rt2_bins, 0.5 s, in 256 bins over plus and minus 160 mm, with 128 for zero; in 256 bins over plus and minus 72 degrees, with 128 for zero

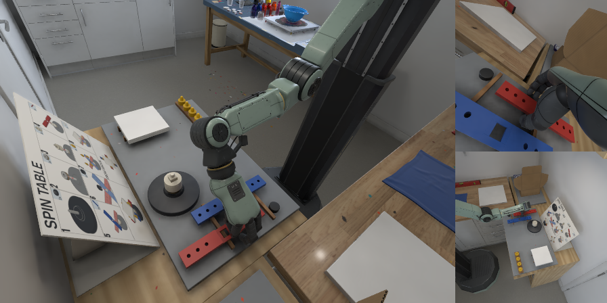R 690 191 49, 0 1 -100, 2 100 1, 54, tips 20 19 149, 31 93 150, 8 93 150, -13 48 80. Base. Camera 933 363 606, -49 -50 -71, -79 61 11

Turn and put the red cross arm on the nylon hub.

0 128 128 126 128 128 128 160 128 134 128 128 123 128 128 123 128 128 128 128 128 128 128
